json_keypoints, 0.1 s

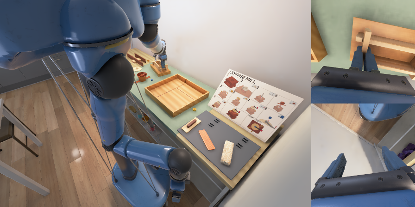R 268 -283 101, 0 0 -100, 0 100 0, 94. L 89 813 82, 5 -9 -99, -51 86 -10, 10. Base. Camera 241 -495 753, -14 73 -67, 99 15 -4
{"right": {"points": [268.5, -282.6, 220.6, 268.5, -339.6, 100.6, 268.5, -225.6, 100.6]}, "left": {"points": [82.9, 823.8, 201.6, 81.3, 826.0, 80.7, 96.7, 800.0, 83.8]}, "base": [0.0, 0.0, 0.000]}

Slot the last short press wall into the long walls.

{"right": {"points": [268.7, -282.7, 220.5, 268.7, -339.7, 100.5, 268.7, -225.7, 100.5]}, "left": {"points": [83.1, 823.8, 198.0, 84.0, 821.7, 77.6, 94.2, 804.5, 79.7]}, "base": [0.1, -0.1, 0.000]}
